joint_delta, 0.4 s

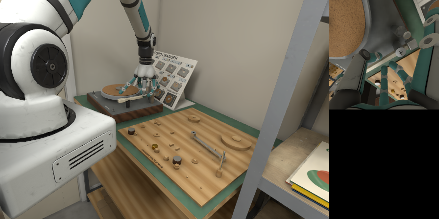R joints -16 44 85 0 51 127, 653 167 109, 0 0 -100, -37 -93 0, 25, tips 0 -21 146, 111 -36 130, 12 17 147, -12 17 146, -111 -36 131. Torso joints 755. Base. Camera -91 -349 436, 81 43 -41, 50 -86 8

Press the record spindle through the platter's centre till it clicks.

R538422581500497462499t500501500i501499499m501500499r499500500l498500499
